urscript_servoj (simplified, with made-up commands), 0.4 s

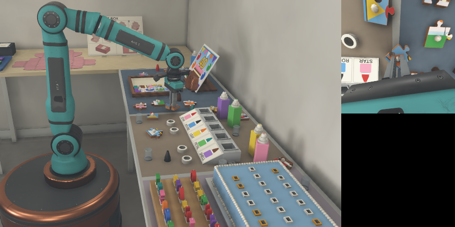R joints 28 -4 119 0 66 -20, 518 -248 48, 0 0 -100, 15 99 0, 12. Base. Camera -400 -1533 710, 52 74 -41, 82 -57 2
servoj([0.4961, -0.0778, 2.0688, 0.0008, 1.1497, -0.3502])
rq_move(227)
set_base([0.000, 0.000, 0.0000])

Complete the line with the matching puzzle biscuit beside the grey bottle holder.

servoj([0.3504, -0.0910, 1.9942, 0.0000, 1.2391, -0.3966])
rq_move(233)
